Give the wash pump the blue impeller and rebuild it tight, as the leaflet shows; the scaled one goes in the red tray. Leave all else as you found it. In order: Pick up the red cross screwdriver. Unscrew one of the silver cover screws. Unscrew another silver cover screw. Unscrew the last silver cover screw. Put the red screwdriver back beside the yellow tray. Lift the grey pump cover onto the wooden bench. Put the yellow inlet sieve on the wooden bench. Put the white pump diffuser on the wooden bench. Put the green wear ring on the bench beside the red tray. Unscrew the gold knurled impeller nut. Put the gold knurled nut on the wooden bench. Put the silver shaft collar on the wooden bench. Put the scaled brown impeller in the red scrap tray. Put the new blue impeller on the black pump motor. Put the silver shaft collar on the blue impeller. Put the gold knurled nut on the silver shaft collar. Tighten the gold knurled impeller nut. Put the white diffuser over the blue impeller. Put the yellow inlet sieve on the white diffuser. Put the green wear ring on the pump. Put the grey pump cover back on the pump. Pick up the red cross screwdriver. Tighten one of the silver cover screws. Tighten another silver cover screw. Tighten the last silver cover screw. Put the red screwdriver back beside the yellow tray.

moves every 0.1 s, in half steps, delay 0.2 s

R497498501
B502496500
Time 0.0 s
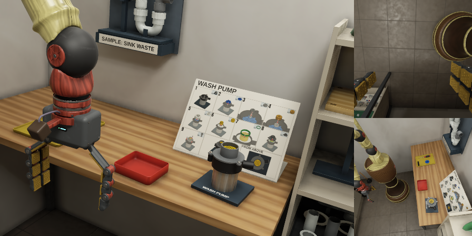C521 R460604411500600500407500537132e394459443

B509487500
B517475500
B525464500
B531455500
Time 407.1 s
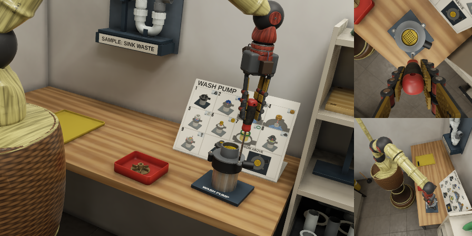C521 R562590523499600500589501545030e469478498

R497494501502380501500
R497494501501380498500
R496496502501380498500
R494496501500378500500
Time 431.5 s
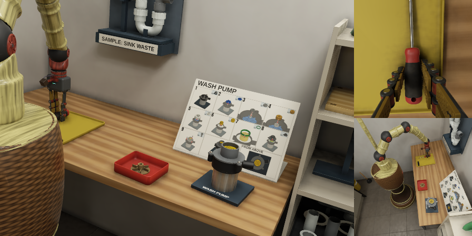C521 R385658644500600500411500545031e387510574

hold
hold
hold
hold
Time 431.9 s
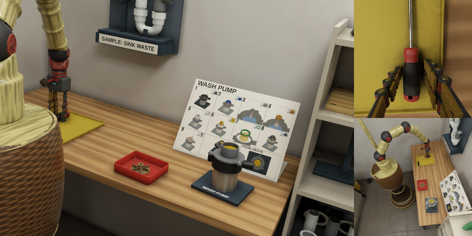C521 R385658644500600500411500545046e388510574

hold
R501480498500500500540
R501460498500500500540
R501436498500500500540
R502424494500500500540
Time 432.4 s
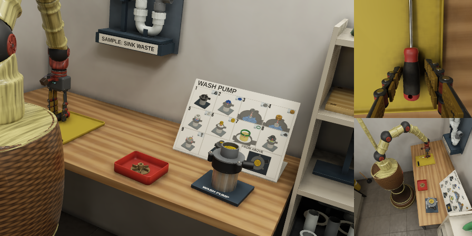C521 R385656644500600500411500545046e388509574

R501414498500500500540
R499412497498500499540
R501414498498500499538
R501422498
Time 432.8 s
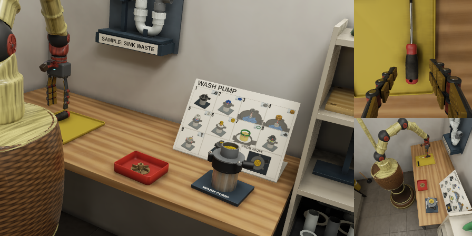C521 R385641644500600501411500545067e388499569

R501440498
R501460498
R499480497
hold
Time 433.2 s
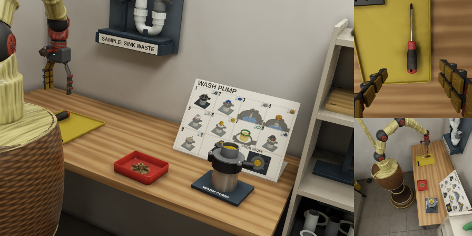C521 R385627644500600500411500545101e388489564

hold
hold
R502496497
hold
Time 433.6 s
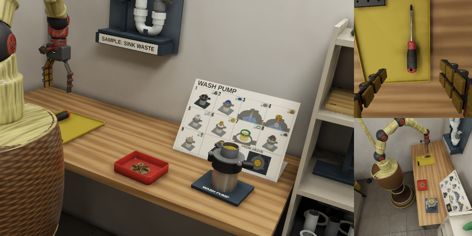C521 R385626644500600500411500545101e388488564

hold
hold
hold
hold
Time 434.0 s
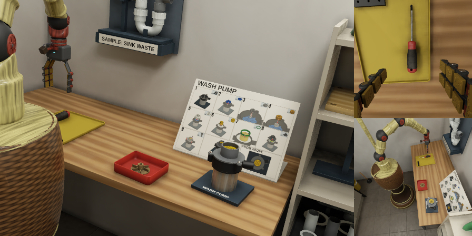C521 R385626644500600500411500545101e388488563

hold
hold
hold
hold
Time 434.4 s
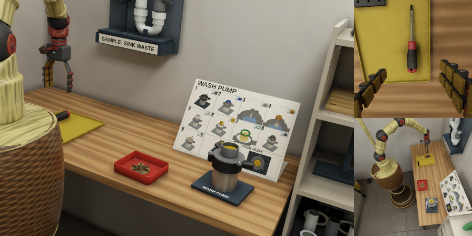C521 R385626644500600500411500545101e388488563

done
